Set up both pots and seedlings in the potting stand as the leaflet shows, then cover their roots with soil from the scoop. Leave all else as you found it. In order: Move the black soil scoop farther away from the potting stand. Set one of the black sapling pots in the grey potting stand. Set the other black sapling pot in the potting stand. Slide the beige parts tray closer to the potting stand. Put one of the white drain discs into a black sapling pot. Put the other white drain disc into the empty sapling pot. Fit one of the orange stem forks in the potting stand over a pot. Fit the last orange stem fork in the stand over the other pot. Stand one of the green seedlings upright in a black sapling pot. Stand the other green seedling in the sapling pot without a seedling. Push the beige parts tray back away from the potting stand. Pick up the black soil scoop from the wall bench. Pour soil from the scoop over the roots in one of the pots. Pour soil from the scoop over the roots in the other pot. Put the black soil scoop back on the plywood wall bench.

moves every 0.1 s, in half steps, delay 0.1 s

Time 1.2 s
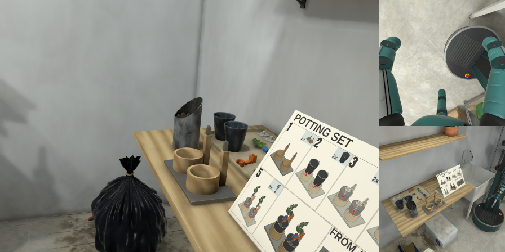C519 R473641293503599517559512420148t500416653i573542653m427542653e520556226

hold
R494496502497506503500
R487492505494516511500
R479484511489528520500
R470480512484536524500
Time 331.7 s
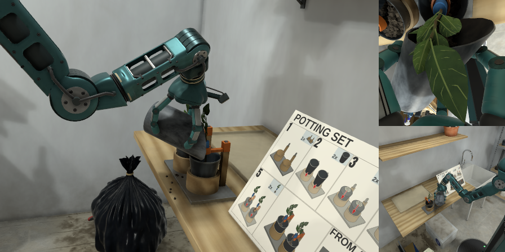C519 R498578465479598507460498408102t500426650i547527653m456525653e446546422

hold
hold
hold
hold
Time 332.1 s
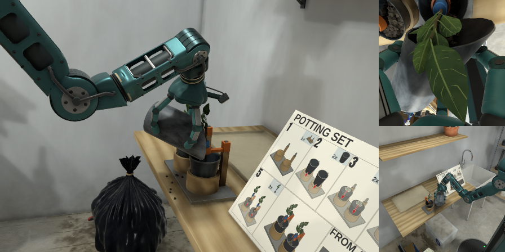C519 R498578465479598507460498408102t500426650i547527653m456525653e446546422

hold
hold
hold
hold
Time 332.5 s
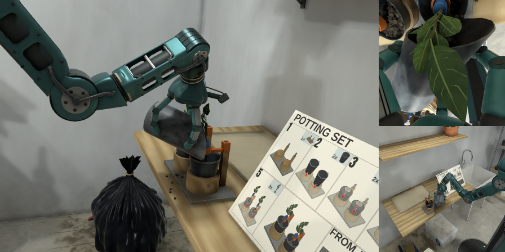C519 R498578465479598507460498408102t500426650i547527653m456525653e446546422

hold
hold
hold
hold
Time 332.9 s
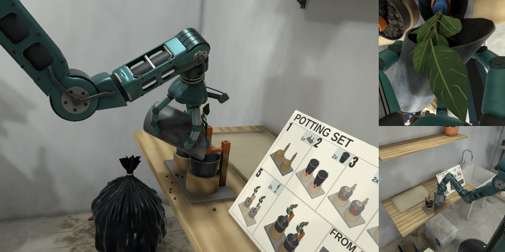C519 R498578465479598507460498408102t500426650i547527653m456525653e446546422

hold
hold
hold
hold
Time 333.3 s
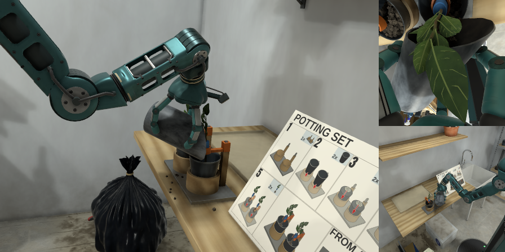C519 R498578465479598507460498408102t500426650i547527653m456525653e446546422

hold
hold
hold
hold
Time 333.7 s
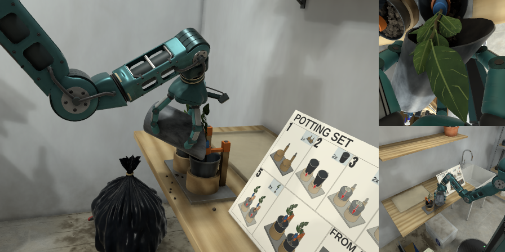C519 R498578465479598507460498408102t500426650i547527653m456525653e446546422

hold
hold
hold
hold
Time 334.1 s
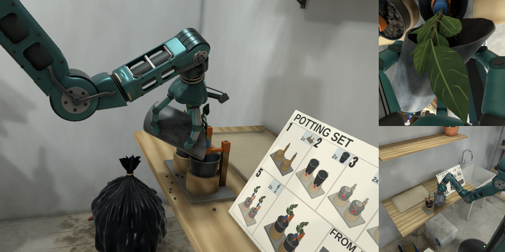C519 R498578465479598507460498408102t500426650i547527653m456525653e446546422

hold
hold
hold
hold
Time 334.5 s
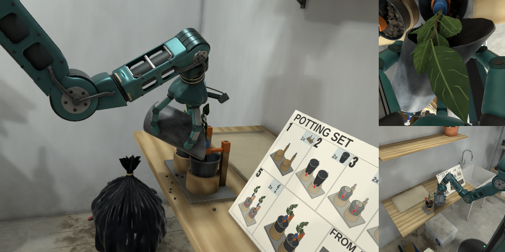C519 R498578465479598507460498408102t500426650i547527653m456525653e446546422

hold
hold
hold
hold
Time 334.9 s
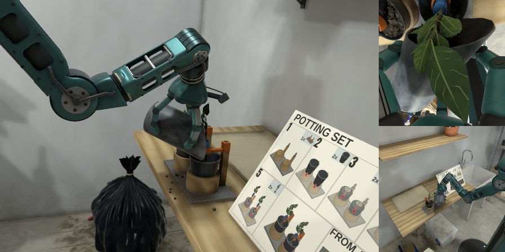C519 R498578465479598507460498408102t500426650i547527653m456525653e446546422

hold
hold
hold
hold
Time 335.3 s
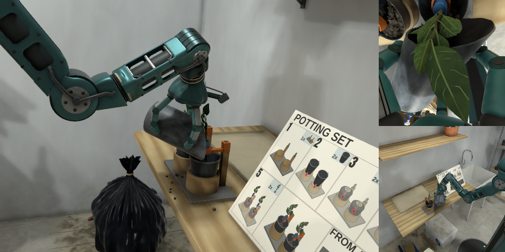C519 R498578465479598507460498408102t500426650i547527653m456525653e446546422

hold
hold
hold
hold
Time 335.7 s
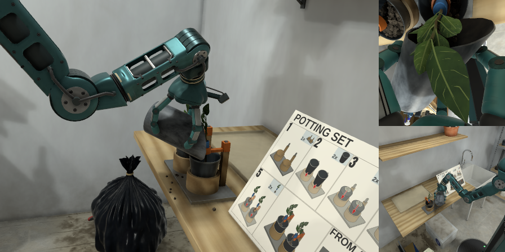C519 R498578465479598507460498408102t500426650i547527653m456525653e446546422

hold
hold
hold
hold
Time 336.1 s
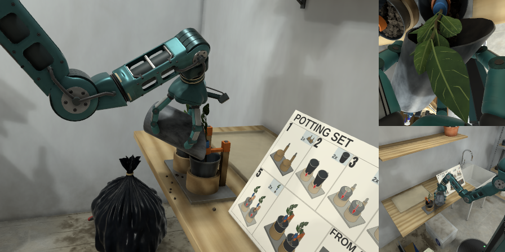C519 R498578465479598507460498408102t500426650i547527653m456525653e446546422

hold
hold
hold
hold
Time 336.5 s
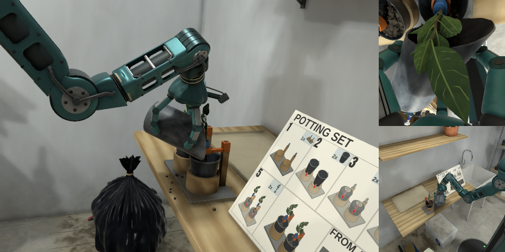C519 R498578465479598507460498408102t500426650i547527653m456525653e446546422

hold
hold
hold
hold
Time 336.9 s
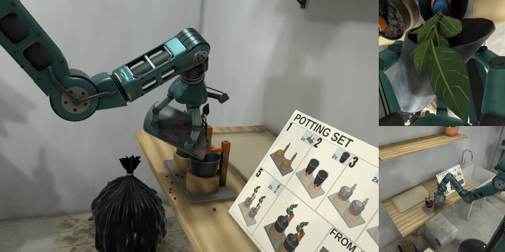C519 R498578465479598507460498408102t500426650i547527653m456525653e446546422

hold
hold
hold
hold
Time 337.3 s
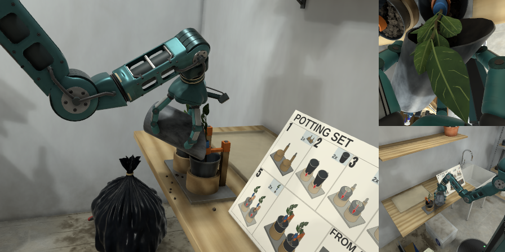C519 R498578465479598507460498408102t500426650i547527653m456525653e446546422

hold
hold
hold
hold
